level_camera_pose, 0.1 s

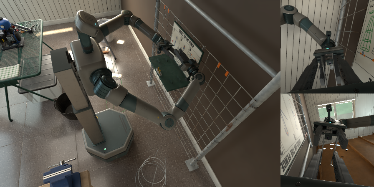R 272 717 925, -43 -16 89, -84 -31 -45, 32. L 261 759 913, 46 -3 -89, 85 30 44, 55. Base. Camera 1959, 1 80 61, 100 -1 0
R568679481457484589416469455032 L565690478546497411585530544055 B500500500

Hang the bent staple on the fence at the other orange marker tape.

R568679481457484589416469455022 L565690478547498412585530544055
